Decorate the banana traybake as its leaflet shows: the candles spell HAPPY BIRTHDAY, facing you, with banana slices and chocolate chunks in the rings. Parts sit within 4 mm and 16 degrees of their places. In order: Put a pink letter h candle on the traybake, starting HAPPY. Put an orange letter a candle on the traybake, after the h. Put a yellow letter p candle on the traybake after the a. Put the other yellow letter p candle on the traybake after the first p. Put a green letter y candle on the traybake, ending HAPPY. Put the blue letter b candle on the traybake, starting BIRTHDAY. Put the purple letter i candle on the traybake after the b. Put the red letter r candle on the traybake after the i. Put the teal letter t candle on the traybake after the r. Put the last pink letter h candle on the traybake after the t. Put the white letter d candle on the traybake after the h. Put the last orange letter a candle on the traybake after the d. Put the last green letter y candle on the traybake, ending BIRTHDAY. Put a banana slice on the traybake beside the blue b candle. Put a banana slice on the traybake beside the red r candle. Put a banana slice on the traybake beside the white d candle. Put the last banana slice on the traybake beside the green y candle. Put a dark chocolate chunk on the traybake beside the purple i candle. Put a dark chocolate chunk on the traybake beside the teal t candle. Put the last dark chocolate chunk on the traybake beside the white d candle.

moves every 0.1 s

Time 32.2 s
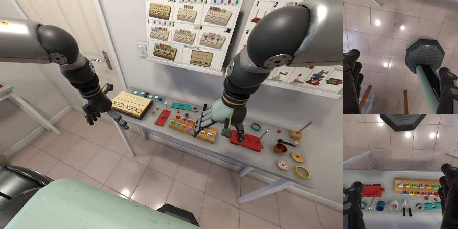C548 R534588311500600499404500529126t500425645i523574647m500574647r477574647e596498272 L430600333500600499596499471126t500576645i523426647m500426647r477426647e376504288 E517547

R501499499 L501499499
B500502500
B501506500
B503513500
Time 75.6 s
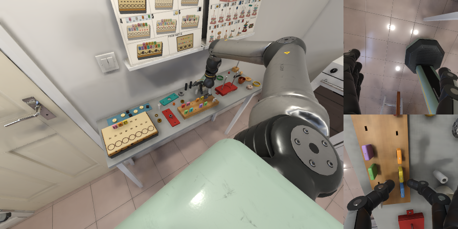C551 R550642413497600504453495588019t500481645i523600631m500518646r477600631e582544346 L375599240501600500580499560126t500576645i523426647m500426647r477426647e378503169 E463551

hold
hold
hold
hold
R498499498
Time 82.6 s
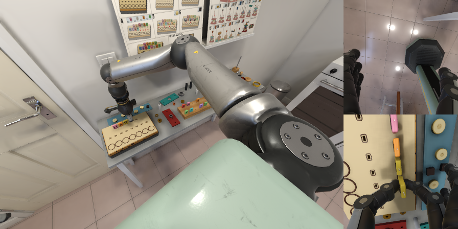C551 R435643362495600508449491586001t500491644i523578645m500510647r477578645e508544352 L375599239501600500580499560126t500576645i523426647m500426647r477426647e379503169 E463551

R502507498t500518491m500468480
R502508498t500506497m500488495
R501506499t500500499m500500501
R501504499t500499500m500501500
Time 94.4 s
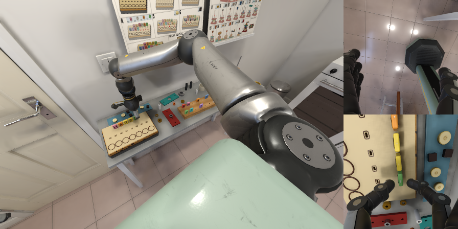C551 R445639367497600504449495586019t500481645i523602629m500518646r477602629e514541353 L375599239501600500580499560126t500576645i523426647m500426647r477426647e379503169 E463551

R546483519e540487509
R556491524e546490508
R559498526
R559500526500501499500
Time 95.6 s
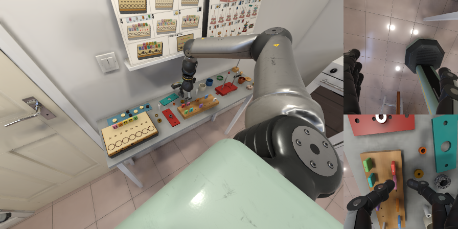C551 R519636400497600504451495587019t500481645i523603629m500518646r477603629e571539351 L375599240501600500580499560126t500576645i523426647m500426647r477426647e378503169 E463551

R559499525501501499500e522504491
R558499525501501499500e516503493
R558500525e511503495
R557503524
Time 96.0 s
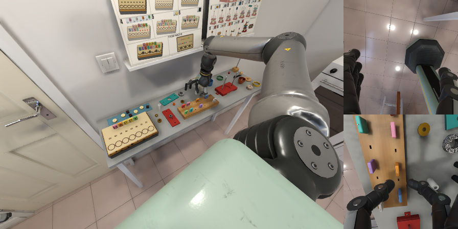C551 R545637412497600504452495588019t500481645i523603629m500518646r477603629e580541347 L375599240501600500580499560126t500576645i523426647m500426647r477426647e378503169 E463551

R550506521
R536511515
R520511508
R508506502
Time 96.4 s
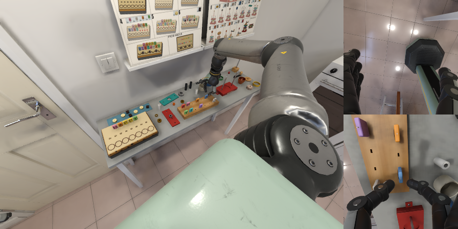C551 R558642417497600504452495588019t500481645i523603629m500518646r477603629e580544347 L375599240501600500580499560126t500576645i523426647m500426647r477426647e378503169 E463551

hold
hold
hold
hold
hold
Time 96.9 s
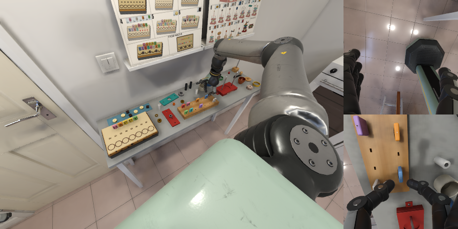C551 R558642417497600505452495588019t500481645i523603629m500518646r477603629e580544347 L375599240501600500580499560126t500576645i523426647m500426647r477426647e378503169 E463551

R499499498
R498499498
hold
hold
hold
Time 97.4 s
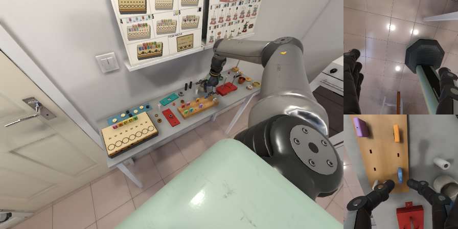C551 R558642417498600505452495588019t500481645i523603629m500518646r477603629e580544347 L375599240501600500580499560126t500576645i523426647m500426647r477426647e378503169 E463551

R500509499e498509502
R500519499500501500500t500502500m500499500e497515504
R500521498t500505500m500496500
R499516499t500505500
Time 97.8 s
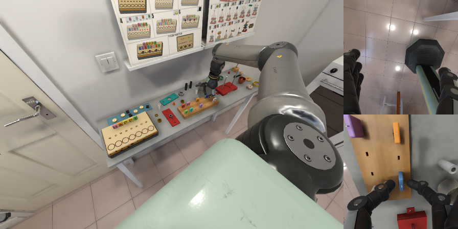C551 R558648417498600504453495588017t500482645i523603629m500517646r477603629e579548348 L375599240501600500580499560126t500576645i523426647m500426647r477426647e378503169 E463551

R500509499t500505500m500496500
Rt500505500m500496500
Rt500505500m500496500
Rt500505500m500496500
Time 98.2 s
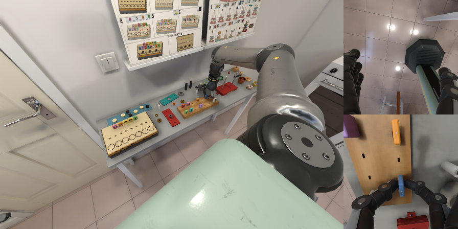C551 R558651417498600504453495588007t500488645i523603629m500512646r477603629e579549348 L375599240501600500580499560126t500576645i523426647m500426647r477426647e378503169 E463551

R500497499t500503500m500499500
R500491499t500509495i500498501m500485493r500498501
R500484499t500519489i500495504m500471483r500495504
R500477498t500526484i500494505m500462474r500494505
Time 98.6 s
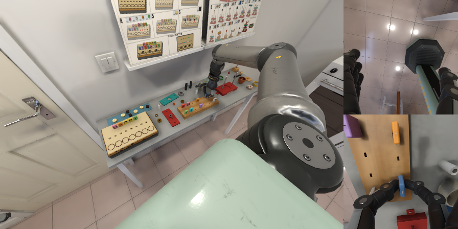C551 R558647417497600505453495588002t500490644i523600631m500510646r477600631e580548348 L375599240501600500580499560126t500576645i523426647m500426647r477426647e378503169 E463551

R496472496t500524485i500494505r500494505
R480470487t500524486i500494505r500494505
R462470477i500493505r500493505
R450478470i500493504r500493504
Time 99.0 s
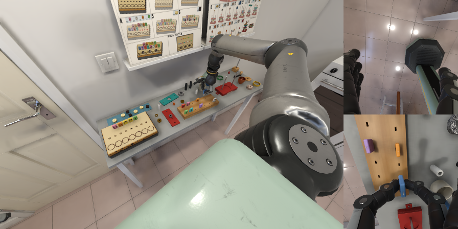C551 R549635412497600505453494588001t500491644i523593637m500510645r477593637e583544346 L375599240501600500580499560126t500576645i523426647m500426647r477426647e378503169 E463551

R445488467i500493504r500493504e494493503
R444495467499499500500i500493504r500493504e486491507
R443497467i500493504r500493504
R444499466i500493504r500493504
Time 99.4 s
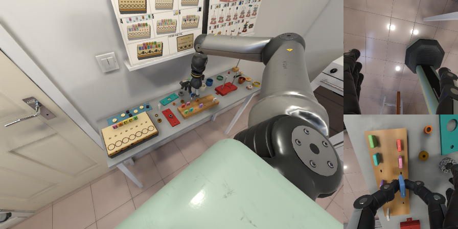C551 R525632399498600505452495588001t500491644i523585642m500510645r477585642e579541348 L375599240501600500580499560126t500576645i523426647m500426647r477426647e378503169 E463551

R444499466i500493503r500493503
R444499466500499501500e469495512
R443499466e462488512
R444499466e458488511
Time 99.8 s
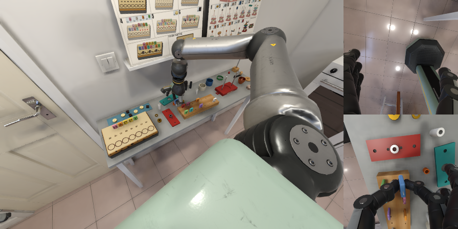C551 R500632384498600505452495587001t500491644i523578645m500510645r477578645e566539353 L375599240501600500580499560126t500576645i523426647m500426647r477426647e378503169 E463551

R444499466e454493510
R444499467500499500500e452496508
R445499467e451499506
R445499466e449500503
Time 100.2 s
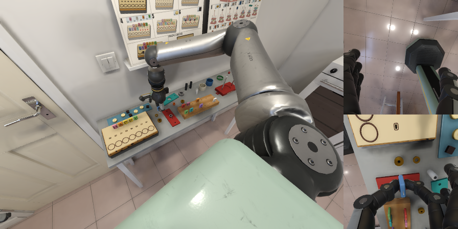C551 R475632370498600505451495587001t500491644i523578645m500510645r477578645e545536357 L375599240501600500580499560126t500576645i523426647m500426647r477426647e379503169 E463551

R444499466499499501500e446499499
R443499466e444500495
R444499467e443502491
R445499468e445501487
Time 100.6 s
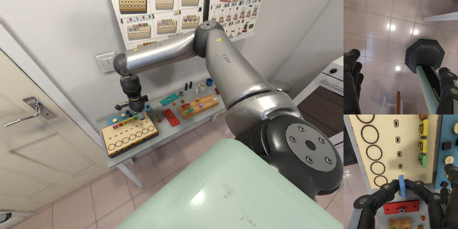C551 R450632355498600504450495586001t500491644i523578645m500510645r477578645e521536355 L375599239501600500580499560126t500576645i523426647m500426647r477426647e379503169 E463551

R444499467
R446499467501499501500
R446500467
R449503469
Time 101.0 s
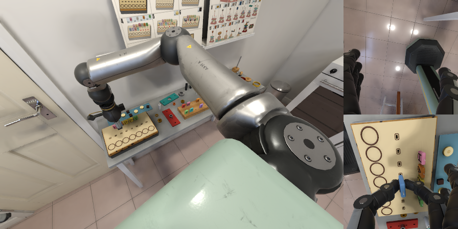C551 R425632341498600505449495586001t500491644i523578645m500510645r477578645e497538346 L375599239501600500580499560126t500576645i523426647m500426647r477426647e379503169 E463551

R455507472e453506468
R473512484e470509478
R491516495e487513491
R501512500e497507498
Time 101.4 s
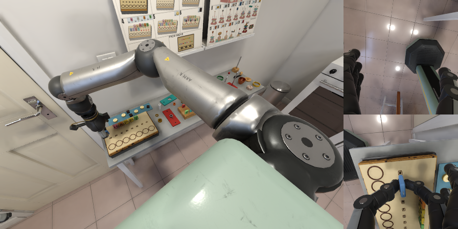C551 R412638333498600505449495586001t500491644i523578645m500510645r477578645e484543337 L375599240501600500580499560126t500576645i523426647m500426647r477426647e380503170 E463551

Re499502499
hold
hold
hold
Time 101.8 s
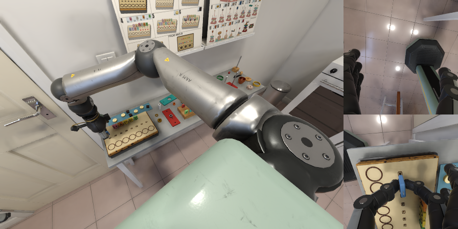C551 R412639333497600505449495586001t500491644i523578645m500510645r477578645e483542337 L375599240501600500580499560126t500576645i523426647m500426647r477426647e379503169 E463551

hold
hold
R503499501
hold
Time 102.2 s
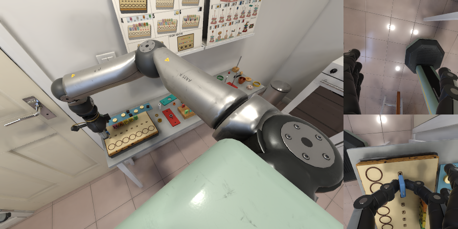C551 R412639333497600505449495586001t500491644i523578645m500510645r477578645e484542337 L375599240501600500580499560126t500576645i523426647m500426647r477426647e379503169 E463551

R502499500
hold
hold
R502502499
R502504498500501500500
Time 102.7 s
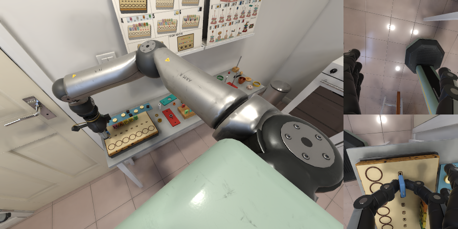C551 R413639333497600505449494586001t500491644i523578645m500510645r477578645e484542337 L375599240501600500580499560126t500576645i523426647m500426647r477426647e379503169 E463551

R501503500
R500501503
R501501501
R502501498
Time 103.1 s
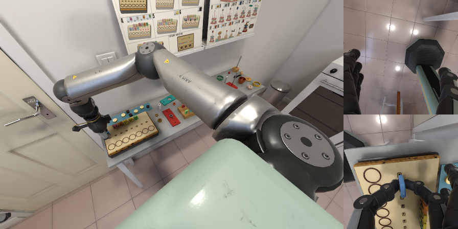C551 R412641334497600505450495586001t500491644i523578645m500510645r477578645e483543337 L375599240501600500580499560126t500576645i523426647m500426647r477426647e379503169 E463551

R504501496
R504501496
R501501500
R499500504
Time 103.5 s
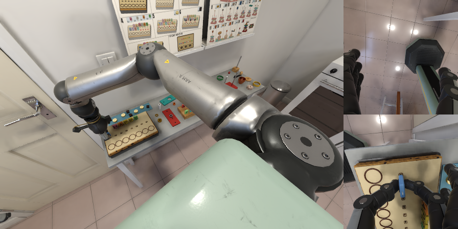C551 R412641333497600505450494586001t500491644i523578645m500510645r477578645e484544337 L375599240501600500580499560126t500576645i523426647m500426647r477426647e379503169 E463551

R500500502
R502501499
hold
hold
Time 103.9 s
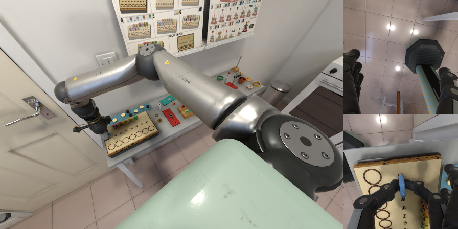C551 R412642333497600505450495586001t500491644i523578645m500510645r477578645e483544337 L375599240501600500580499560126t500576645i523426647m500426647r477426647e379503169 E463551

hold
R502503500
R502507499t500518491m500470483
R502509499t500506497m500489495
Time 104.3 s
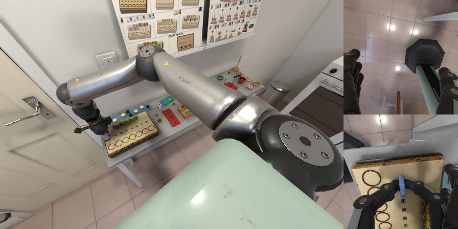C551 R413644333497600505450495586001t500491644i523578645m500510645r477578645e483545337 L375599240501600500580499560126t500576645i523426647m500426647r477426647e379503169 E463551

R502507499t500499500m500500501
R502505499m500501500
hold
Rt500500499m500500499
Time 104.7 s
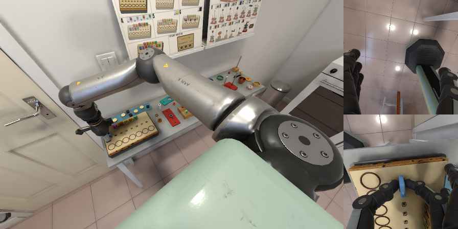C551 R413646333497600505450495586005t500489644i523578645m500513646r477578645e483547337 L375599240501600500580499560126t500576645i523426647m500426647r477426647e379503169 E463551

R501500500t500497500i500502499m500502499r500502499
Rt500492500i500509495m500505500r500509495
Rt500490500i500513493m500506500r500514493
Rt500494501i500518490m500503501r500518489
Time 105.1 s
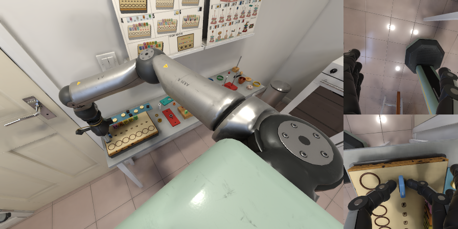C551 R413646333497600505450495586017t500482644i523587640m500517646r477588640e483547337 L375599240501600500580499560126t500576645i523426647m500426647r477426647e379503169 E463551

Rr500514491
R502498500i500510492r500510492
R501494501i500506495r500507495
R501483501
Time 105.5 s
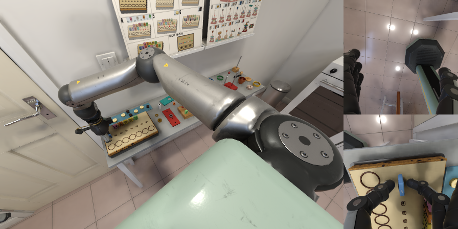C551 R412644334497600505450495586019t500481645i523599632m500518647r477601630e483547337 L375599240501600500580499560126t500576645i523426647m500426647r477426647e379503169 E463551

R509476503
R530478512
R548484521i500501499e541487528
R557492526e550488529
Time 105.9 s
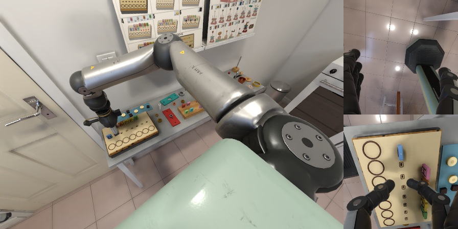C551 R427636340497600505450494586019t500481645i523602630m500518647r477602629e495541345 L375599240501600500580499560126t500576645i523426647m500426647r477426647e379503169 E463551

R560498527
R561500527499501499500i500502498
R559499527i500502498
R559499527e556498513
